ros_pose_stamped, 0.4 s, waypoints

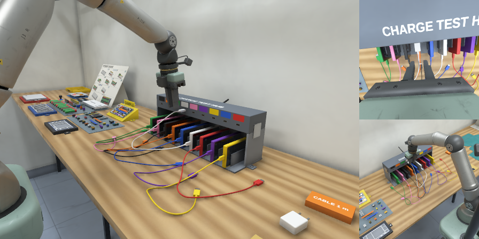R 612 46 164, 15 -1 -99, -2 -100 0, 23. Base. Camera 89 -596 344, 63 73 -28, 76 -65 1
pose: {position: {x: 0.6125, y: 0.0464, z: 0.1640}, orientation: {x: 0.997, y: -0.011, z: 0.073, w: 0.002}}
gripper: {position: 0.0228}
base: {forward: 0.0000, left: 0.0000, turn_left: 0.000}

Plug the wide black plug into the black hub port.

pose: {position: {x: 0.5521, y: 0.0467, z: 0.1641}, orientation: {x: 1.000, y: -0.029, z: 0.002, w: 0.001}}
base: {forward: 0.0000, left: 0.0004, turn_left: 0.000}
